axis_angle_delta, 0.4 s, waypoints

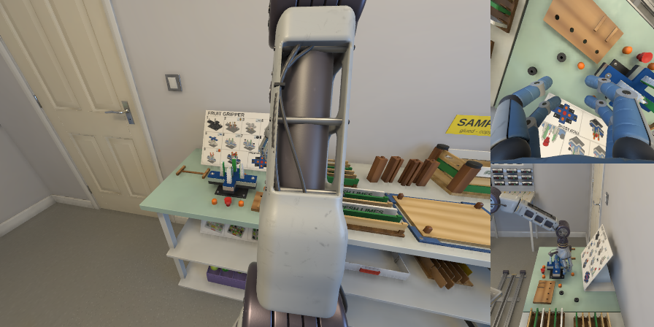R 588 -457 160, 1 0 -100, 50 87 1, 49, tips 18 -38 146, 18 27 146, -18 28 147, -18 -27 146. Base. Head -52 31. Camera 295 119 511, 52 -68 -51, -79 -61 0

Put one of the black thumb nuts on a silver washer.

position: -2.8 -1.9 -8.9; rotation: -0.41 0.26 0.87 2.6; gripper: 2.3; thumb: 0.0 1.8 -0.3; index: 0.0 -2.0 -0.6; middle: 0.0 -2.1 -0.6; ring: 0.0 2.0 -0.6
base: 0.0 0.0 0.0
head: 0.5 0.2
